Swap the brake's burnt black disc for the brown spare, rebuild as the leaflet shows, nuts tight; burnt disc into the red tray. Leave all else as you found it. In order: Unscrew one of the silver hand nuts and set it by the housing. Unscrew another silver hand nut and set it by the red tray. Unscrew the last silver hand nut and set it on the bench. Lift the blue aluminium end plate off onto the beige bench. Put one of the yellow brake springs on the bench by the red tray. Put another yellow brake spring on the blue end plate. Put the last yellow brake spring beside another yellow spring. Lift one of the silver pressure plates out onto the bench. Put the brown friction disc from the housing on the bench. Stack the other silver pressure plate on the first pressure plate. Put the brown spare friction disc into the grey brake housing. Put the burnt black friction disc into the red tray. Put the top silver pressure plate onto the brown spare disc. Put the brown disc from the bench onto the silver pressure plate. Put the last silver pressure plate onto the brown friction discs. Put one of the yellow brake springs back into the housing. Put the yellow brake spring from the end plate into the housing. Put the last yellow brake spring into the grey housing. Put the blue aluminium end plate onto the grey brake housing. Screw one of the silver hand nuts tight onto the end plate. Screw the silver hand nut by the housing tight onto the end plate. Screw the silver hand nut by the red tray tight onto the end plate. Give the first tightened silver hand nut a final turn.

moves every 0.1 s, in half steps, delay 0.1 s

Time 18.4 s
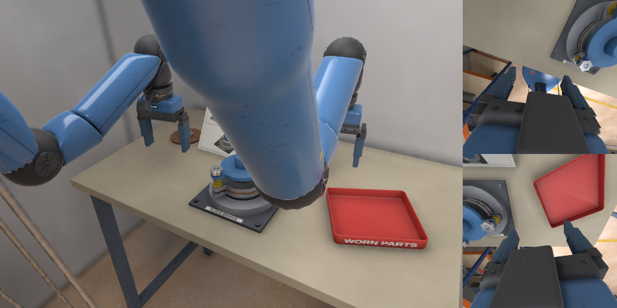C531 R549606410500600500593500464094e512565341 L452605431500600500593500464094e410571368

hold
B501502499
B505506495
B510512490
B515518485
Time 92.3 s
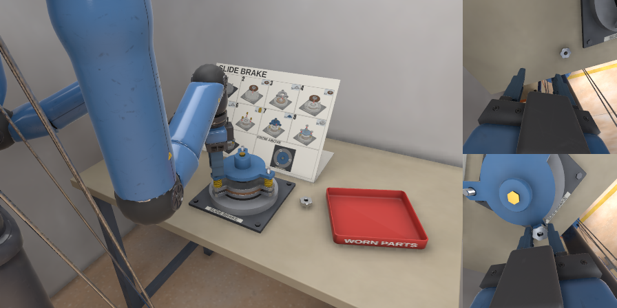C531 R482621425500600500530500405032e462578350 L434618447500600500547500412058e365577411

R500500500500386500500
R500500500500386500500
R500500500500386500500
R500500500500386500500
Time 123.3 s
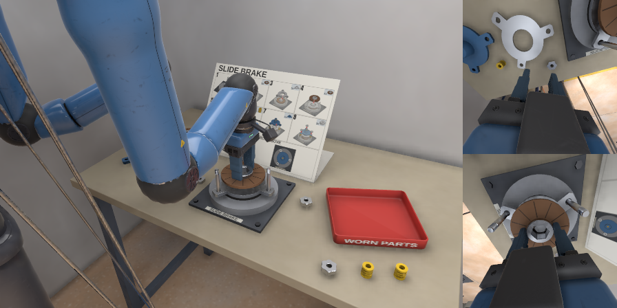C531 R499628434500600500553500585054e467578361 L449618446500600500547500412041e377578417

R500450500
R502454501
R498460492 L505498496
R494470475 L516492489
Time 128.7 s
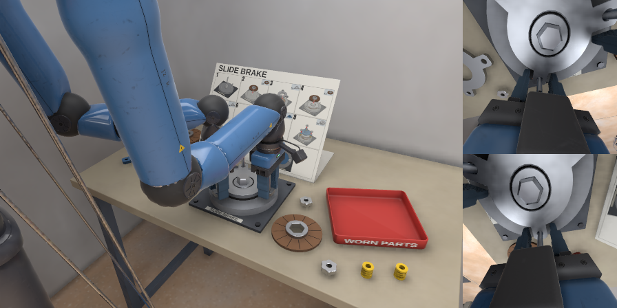C531 R515638424500600500553500585041e469578359 L482638426500600500547500412041e403575420

hold
R500500500500500500460 L500500500500500500460
hold
hold
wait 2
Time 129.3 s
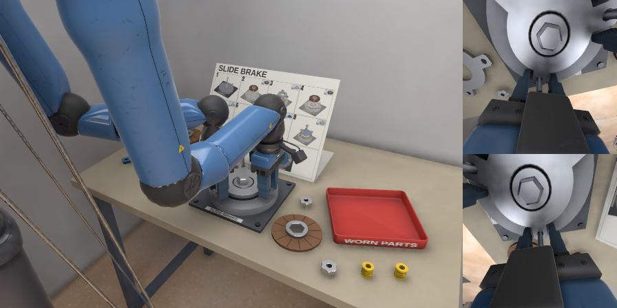C531 R515639424500600500553500585029e468578359 L482638426500600500547500412033e403575420

hold
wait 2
R500490500 L500490500
R500476500 L500476500
R500460500 L500460500
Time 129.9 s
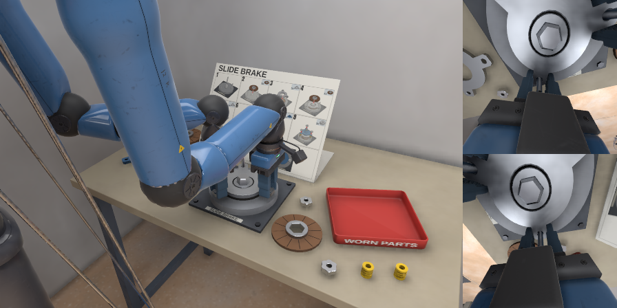C531 R515638424500600499553500585028e468578359 L482638426500600500547500412028e403575420

R500450500 L498450499
R498444499 L498444499
R500440500 L500438500
R500440500 L500440500
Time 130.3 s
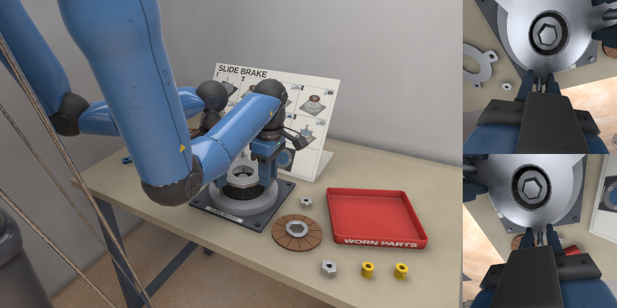C531 R515628424500600499553501585028e469578359 L482628426500600500547500412028e403575420

R500446500 L500444500
R495454504 L493454503
R486464508 L486462508
R470474517 L470474517
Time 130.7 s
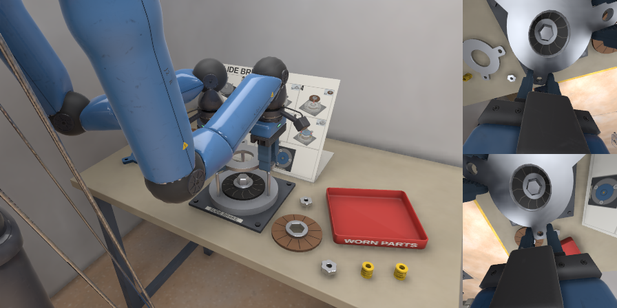C531 R515617424500600499553501585028e470577361 L482617426499600500547500412028e404575420

R455484526 L454482528
R441494534 L441492534
R432504540 L432502540
R428516542 L429514541
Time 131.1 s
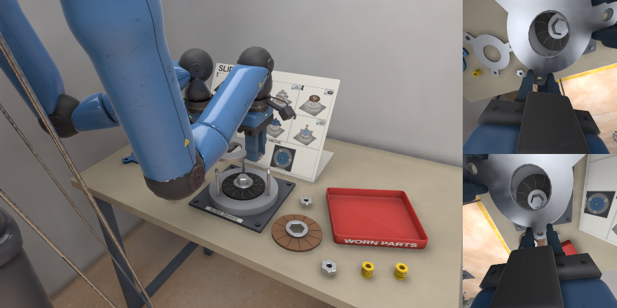C531 R507613429500600499554501584028e469577363 L475613430500600500546500411028e397577421

R429526541 L429524541
R429534541 L429534541
R431540542 L429540541
R428546542 L428546542
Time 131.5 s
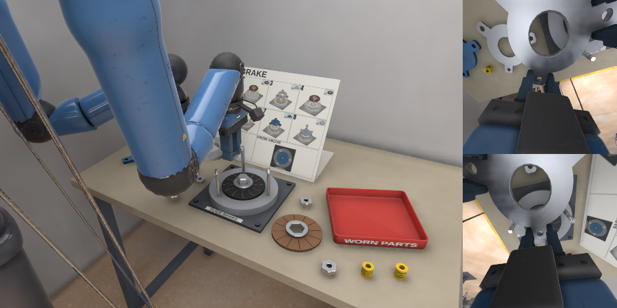C531 R490619439500600499554501584028e466577365 L458619441500600499546499411028e383578419

R428550542 L428548542
R432552540 L432550540
R439552537 L437550536
R449550529 L449550529
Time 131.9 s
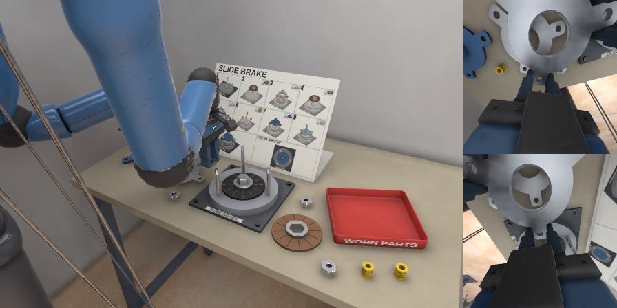C531 R475630448500600498554501584028e464576370 L442630450501600499546499411028e371578414

R467546519 L467546519
R482540510 L482540510
R492534505 L493534503
R497524501 L498524499
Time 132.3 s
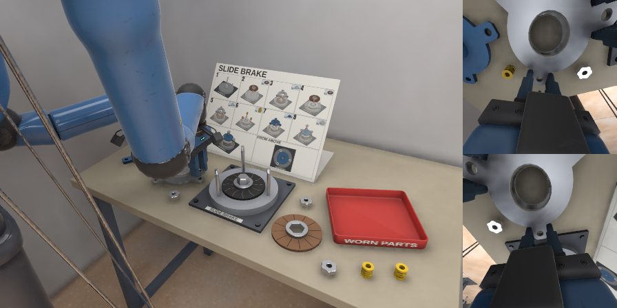C531 R467641453500600499554501584028e463575374 L434641455501600499546499411028e368578411

R500512500 L500514500
R500504500 L500506500
L498500499
hold
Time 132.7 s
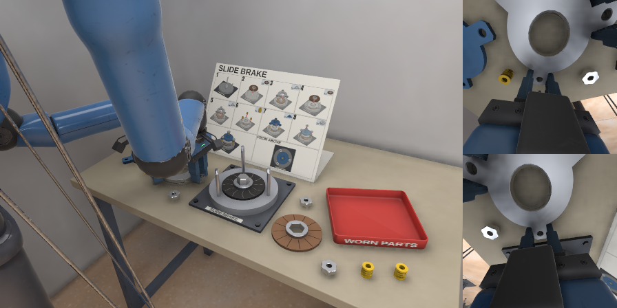C531 R467646454500600499553500585028e463575375 L434645455500600500547500412028e368578411

hold
R498500499500500500513 L498502499499500502513
hold
hold
hold
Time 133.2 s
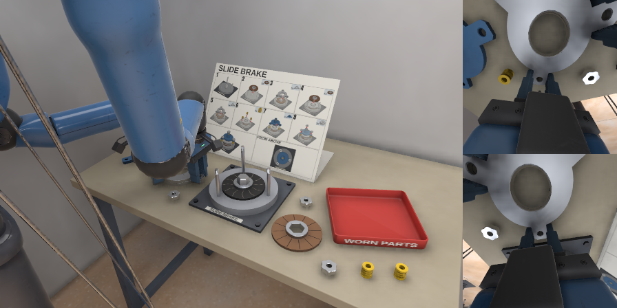C531 R467646453500600500553500585031e463575375 L434645455501600500547500412028e368578411

hold
hold
R501498498 L501496498
R501486498 L501480498
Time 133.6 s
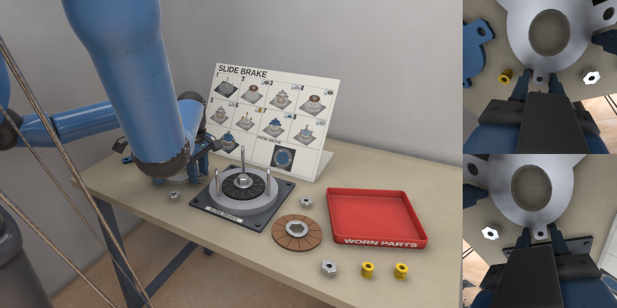C531 R466646453500600500553500585041e463575375 L434646455500600500547500412041e368578411

R500474500500500500526 L501462503500500500526
R500464500 L502462515
R503456499 L508470533
R518452490 L515478562
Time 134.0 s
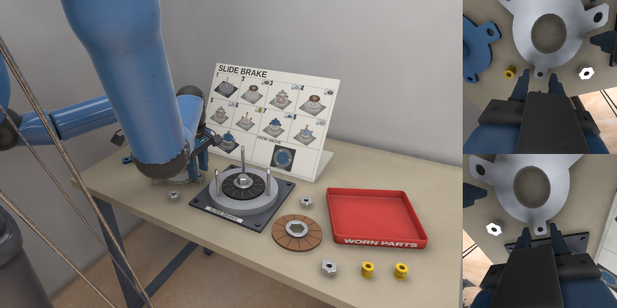C531 R467641453500600500553500585041e463575374 L434639456500600500547500412041e368578411

R537454479 L521484587
R568460460500500500500 L525490603
R596468445 L527494614
R608480438 L527498619
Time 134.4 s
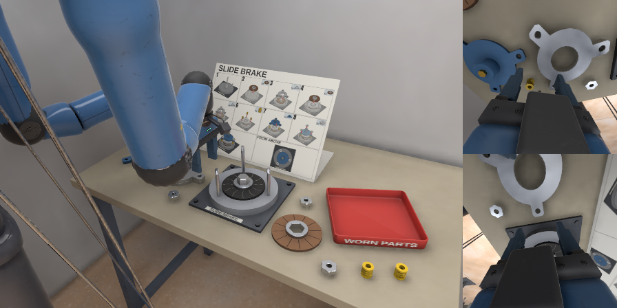C531 R475630448500600500553500585067e464576369 L438636474500600499547499412067e380578420

R602492439 L527500619
R578508452 L529502620
R550524470 L528504617
R526542485 L523506609
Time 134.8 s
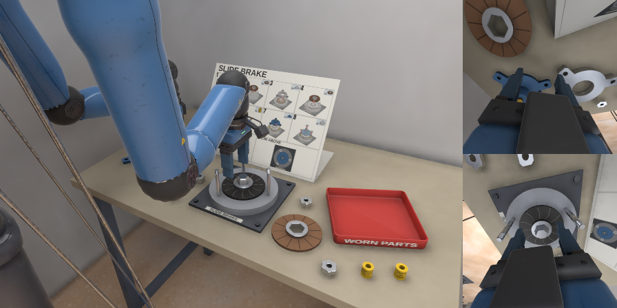C531 R496628436499600500553500585067e467577362 L445636500500600499547499412067e395575438

R508554495 L522506597
R500540500 L517504570
R500518500 L511504542
L504504519
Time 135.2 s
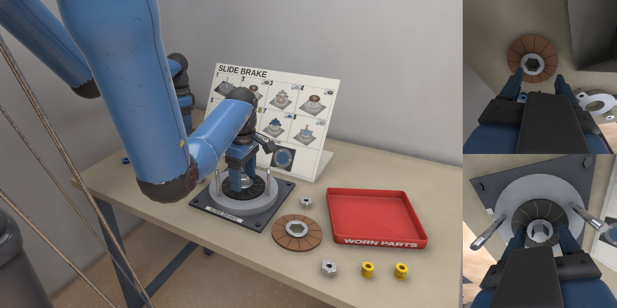C531 R499637434500600500553500585067e467578361 L449637519500600499547499412067e405566456

L502504504
hold
hold
hold
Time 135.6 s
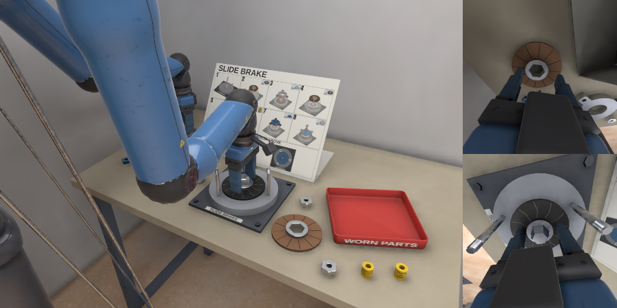C531 R499639434500600500553500585067e467578361 L450638523500600500547500412067e406564459

hold
hold
L494502506
L491506511
